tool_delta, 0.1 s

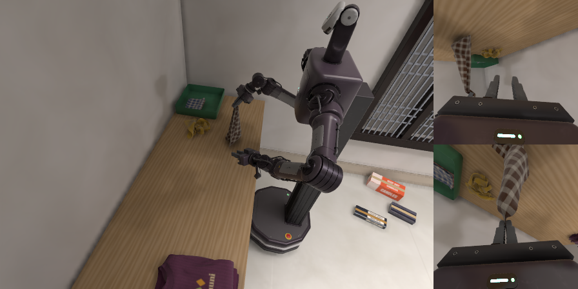R 127 794 1143, -57 82 -2, 43 28 -86, 3. L 121 860 801, -58 43 69, -81 -20 -55, 27. Base. Camera 1145, 2 70 71, 100 -2 0

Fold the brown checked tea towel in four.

R500499501500500500497 L499500502
